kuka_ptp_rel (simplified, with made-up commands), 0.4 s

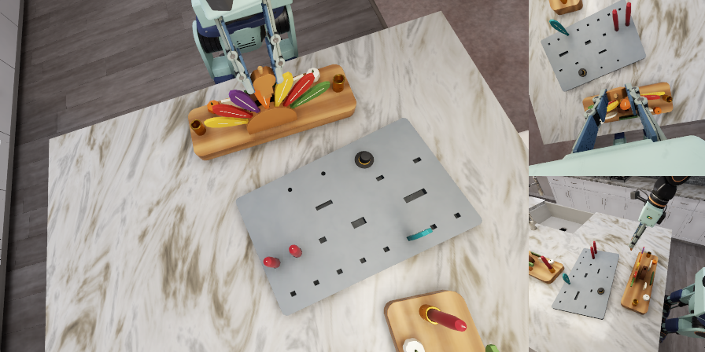R joints 70 15 87 107 -20 58 17, 491 53 302, 27 3 -96, 13 -99 0, 38. Torso joints 437. Camera 811 76 700, -33 -11 -94, 16 97 -17

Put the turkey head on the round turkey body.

PTP_REL {A1 24.22, A2 8.21, A3 30.23, A4 6.87, A5 -7.13, A6 6.24, A7 10.04}
GRIP(32.5)
